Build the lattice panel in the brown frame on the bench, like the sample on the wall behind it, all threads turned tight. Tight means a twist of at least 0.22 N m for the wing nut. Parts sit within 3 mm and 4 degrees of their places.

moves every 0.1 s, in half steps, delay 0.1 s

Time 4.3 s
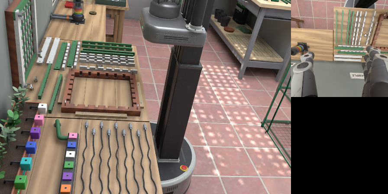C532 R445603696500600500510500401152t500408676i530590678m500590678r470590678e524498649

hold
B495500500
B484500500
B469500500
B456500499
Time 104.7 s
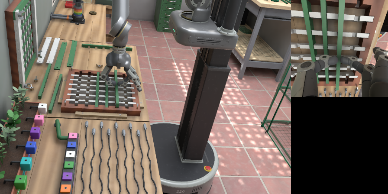C532 R490692568503600500599497511005t500483658i530606670m500511660r470606671e487547633

R502508499
R499506503500500500500
R500504506
R500504504
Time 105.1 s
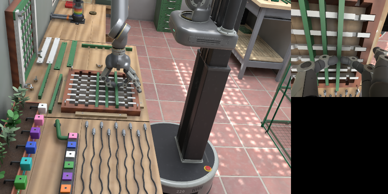C532 R490694568504600500599496510005t500483658i530606670m500511660r470606671e486549632

R500508500
R501512497
R501512497
R500510500501500502500
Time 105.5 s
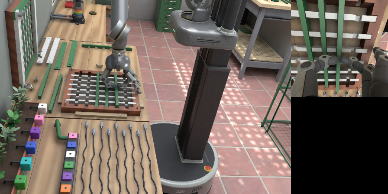C532 R490695569504600500599496510005t500483658i530606670m500511660r470606671e486550632

R500512500
hold
R500506500
hold
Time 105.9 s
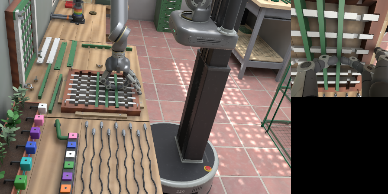C532 R491697568504600501599495510005t500483658i530608669m500511660r470608669e485552631

hold
Rt500502499i500498501m500498499r500498501
R500500500t500499500i500499500m500499500r500499500
R500492500t500498500i500499500m500502500r500499500
R500482504t500497500i500500501m500503500r500500501
R495470521499508503500t500497500i500502500m500506500r500502500
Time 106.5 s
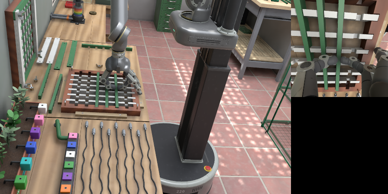C532 R491697568504600500599496510005t500483658i530608669m500511660r470608669e486551631

R491462542498516501500t500499500i500509495r500508494
R486466576500526500500i500511492r500510492e528464573
R480476609500538500500i500510492r500510492e537468591
R475490625500546500500r500509493e543472595
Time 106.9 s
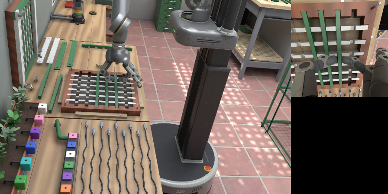C532 R489689578503600500600497498013t500480658i530616664m500516660r470614665e490543641

R476498632500548500500i500505496r500506495e546478592
R478500631500546500500e547482589
R476500632502546499500i500505496r500502498e550486584
R476500632502548499500i500505496
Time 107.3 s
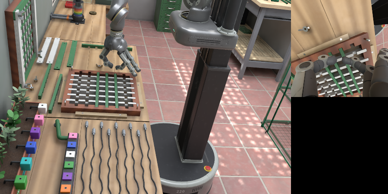C532 R483688607503600498593497463013t500481658i530620661m500517660r470623658e501538662

R475500630500548500500
R476500632500546500500
R476500632500546500500i500502498e555504565
R474500632502548499500e554508561
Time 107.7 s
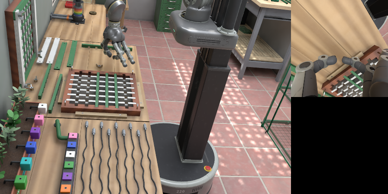C532 R478688636502600497573496432013t500481658i530623659m500517660r470624657e513536678

R475500630502546499500e549512556
R475504630502546499500e543516550
R476508632503548501500e537522546
R476518627501546502500
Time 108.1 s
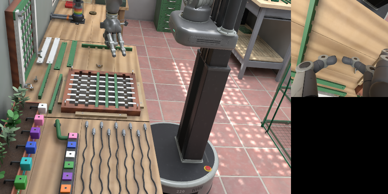C532 R472688666502600497544496410013t500481658i530623659m500517660r470624657e524539691

R478526616500540500500
R484526586502530499500
R490516553503520501500
R496506523
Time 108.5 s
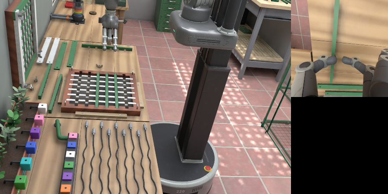C532 R467693691501600496514496401013t500481658i530623659m500517660r470624657e529547700

hold
hold
R499500498
hold
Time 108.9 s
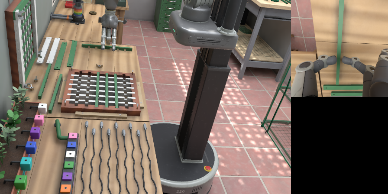C532 R467694694500600497510497401013t500481658i530623659m500517660r470624657e529548701

R500506500
R498512501
R497520499
R499524498
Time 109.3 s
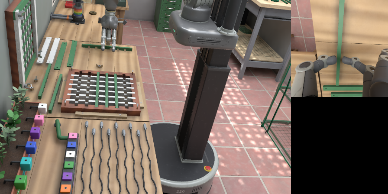C532 R467695694500600497511497401013t500481658i530623659m500517660r470624657e529549701

R500522500500502500500
R501514502
R500506500
hold
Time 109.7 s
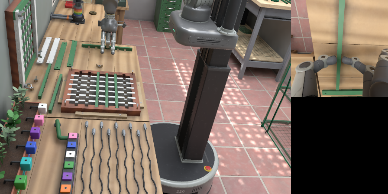C532 R467700694500600497510497401013t500481658i530623659m500517660r470624657e527552701

hold
Rt500504500i500502498m500496500
Rt500505500m500495500
Rt500505500m500495500
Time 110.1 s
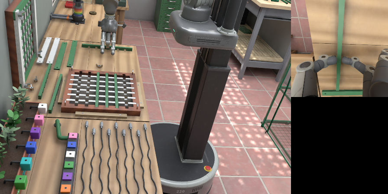C532 R467700694500600497510497401010t500482658i530622659m500515660r470624657e526553701

Rt500504500m500495500
Rt500499499m500499499
Rt500501498i500500499m500496497r500496503
R500500500i500497503r500493506
R500492500t500502499i500495504r500493506
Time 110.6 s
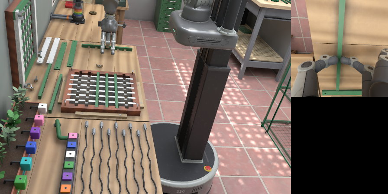C532 R467700694500600497510497401005t500484658i530621660m500512660r470623658e526552701

R500486500i500496503m500496499r500493505
R500490500r500492506
R500496500t500503499i500496503r500492505
Ri500495503r500494504
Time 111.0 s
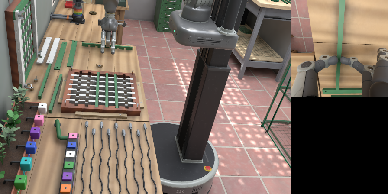C532 R467698694500600497510497401005t500484658i530616665m500512660r470614665e527551701

Rr500494504
R499496498500498500500i500496502
R498480484500494500500i500495503r500497502
R498462460500486500500
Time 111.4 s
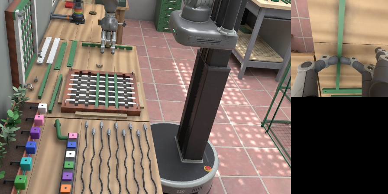C532 R467698693500600497511497401005t500484658i530610668m500512660r470607670e527551701

R495456427500474500500e495464476
R492460400500466500500e483466468
R490476386499462498500e467476459
R492492379499458498500e456490457
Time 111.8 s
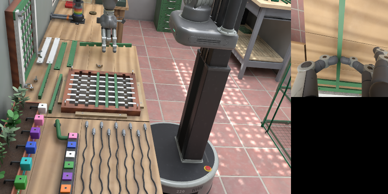C532 R465689679500600497528497404005t500484658i530606670m500512660r470606671e526543695

R492500379500458500500e451496457
R490500380500458500500e448500454
R492500379500458500500e447504452
R492502379498458501500
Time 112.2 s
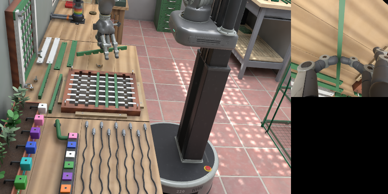C532 R463688652502600498558497418005t500484658i530606670m500512660r470606671e515542685

R490500380498458501500
R490498380500458500500
R492500379500458500500
R492500379498458501500e454522441
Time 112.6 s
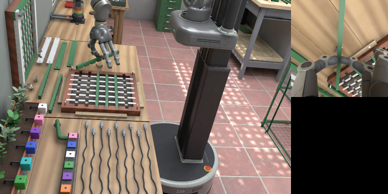C532 R462688624503600498581497442005t500484658i530606670m500512660r470606671e503543672

R492500379497458499500e455526440
R491500381500458500500e456524431
R490498380500458500500e459524426
R491500381498458501500e462526425
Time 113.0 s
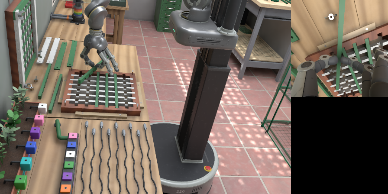C532 R460688597503600499596496471005t500484658i530606670m500512660r470606671e492548657

R492506385498460501500e466532423
R493510393498464501500e471534425
R494512419498472501500e478532442
R496512450499482503500e486522463
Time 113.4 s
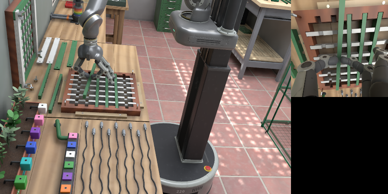C532 R458690572504600500600496502005t500484658i530606670m500512660r470606671e485555640

R498506479
R500502496
R500500500500500500500
hold
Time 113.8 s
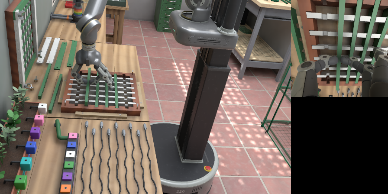C532 R457691565503600500599497510005t500484658i530606670m500512660r470606671e483558635

hold
R501504502
R500510500
R500510500502500499500
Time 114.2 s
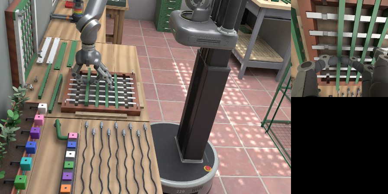C532 R457692565503600500599497510005t500484658i530606670m500512660r470606671e483558634

R500508500
R501504502
R500502504
R500506504
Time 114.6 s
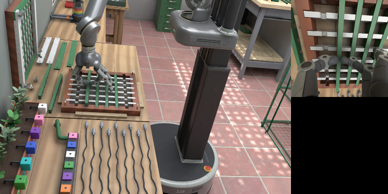C532 R457694565504600501599496510005t500484658i530606670m500512660r470606671e482559633

R500510500499500498500
R499512498500500496500
R499512498500500496500
R500512500
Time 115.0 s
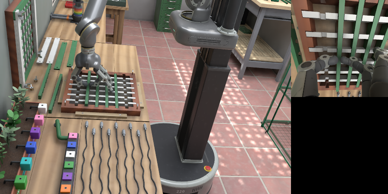C532 R457696565505600501599495510005t500484658i530606670m500512660r470606671e482561633

R500510500499500498500
hold
hold
R502504499
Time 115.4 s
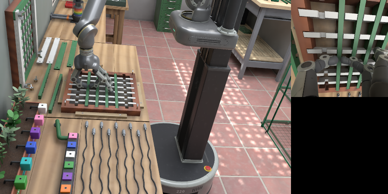C532 R457697565508600501599492510005t500484658i530607670m500512661r470607670e481564633

hold
Rt500502499m500497498
Rt500501499m500499499
R500500500t500499500i500499500m500501500r500499500
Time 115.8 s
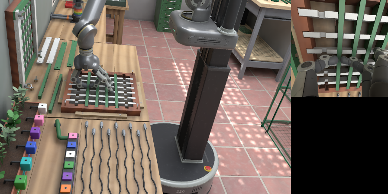C532 R457697565508600501599492510005t500484658i530607670m500512661r470607670e481564633

R500492500t500497500i500500501m500502500r500499500
R497482499t500499500i500501500m500501500r500501500
R483474494500500500500t500498500i500503498m500503500r500504498
R462472489501500497500i500509493r500510494
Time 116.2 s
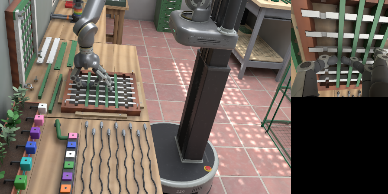C532 R457695565508600501599492510008t500483658i530608670m500513661r470607670e481562634

R430482480502502493500i500512491r500513491e490530480
R407496471501504491500i500513490r500512491e483556462
R406504472501504491500i500509493r500509493e483564451
R415506475502502493500i500506495e488562447
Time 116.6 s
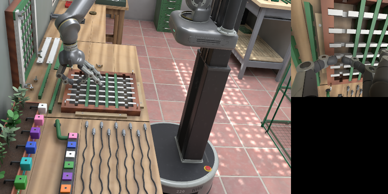C532 R440692560514599501599486508010t500482658i530620661m500516661r470620661e479568629

R423508478500502494500r500503497e491568448
R435512482500502496500e495568453
R450514487501502497500r500501499
R471510492
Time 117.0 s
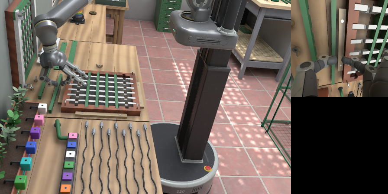C532 R425694555520598501598480507011t500482658i530624657m500516661r470621660e477583617

Rr500503497
Rr500504496
hold
hold
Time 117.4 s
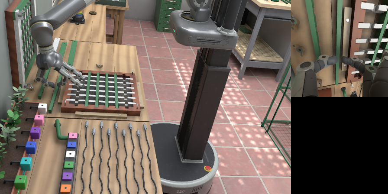C532 R422695555519598502598481507011t500482658i530624657m500516661r470621660e478587613

R500504500
R499510503
R499518503
R500524500
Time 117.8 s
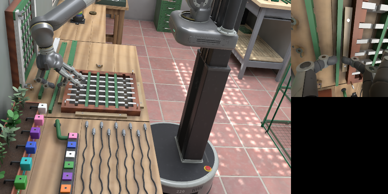C532 R422696555519598502598481507011t500482658i530624657m500516661r470622660e478588613

R500522500
R500514500
R500506500
R500502500
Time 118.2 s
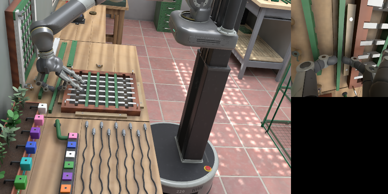C532 R422700555519598502598481507011t500482658i530624657m500516661r470622660e478591612

Rt500503500m500497500r500503497
Rt500505500m500494500
Rt500505500
Rt500501500m500499499
Rt500501498i500499501m500496497r500503497
